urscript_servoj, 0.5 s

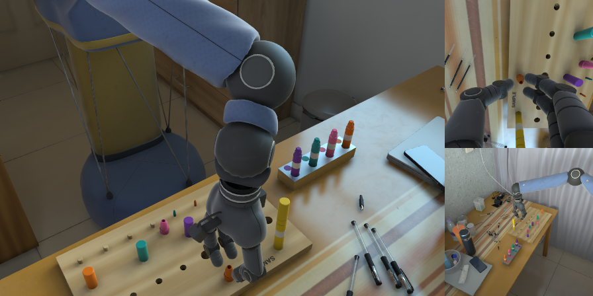R joints 106 11 -136 53 -68 39 -51, 1012 -211 72, -6 -1 -100, -100 -4 6, 18, tips 0 -21 177, 15 20 178, -15 19 178. Torso joints 552. Base. Camera 1369 -461 686, -65 42 -64, 54 84 0
servoj([1.8586, 0.1979, -2.3656, 0.9191, -1.1852, 0.6838, -0.8924])
rq_move(224)
set_thumb([0.000, -0.021, 0.177])
set_index([0.015, 0.020, 0.178])
set_middle([-0.015, 0.019, 0.178])
set_torso([0.552])
set_base([0.000, 0.000, 0.0000])

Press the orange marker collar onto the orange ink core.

servoj([1.8171, 0.2110, -2.3114, 0.9052, -1.2105, 0.6274, -0.9127])
rq_move(241)
set_thumb([0.000, -0.016, 0.177])
set_index([0.015, 0.015, 0.178])
set_middle([-0.015, 0.013, 0.178])
set_base([0.000, 0.000, 0.0003])
